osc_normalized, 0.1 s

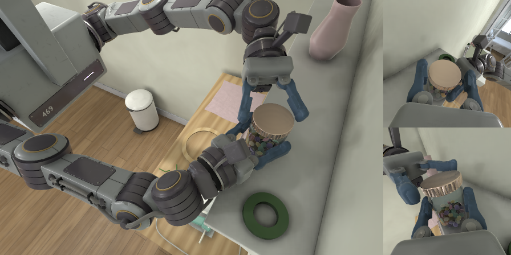R 635 23 1473, 42 91 0, 91 -42 0, 60. L 633 31 1518, 47 -84 -26, -87 -49 0, 72. Base. Camera 639 -200 1787, -32 46 -83, 87 50 -6

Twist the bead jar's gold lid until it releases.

[0.000, 0.000, 0.000, 0.000, 0.000, 0.000, -0.42, 0.000, 0.000, 0.000, 0.000, 0.000, 0.000, -1.00, 0.000, 0.000, 0.000]
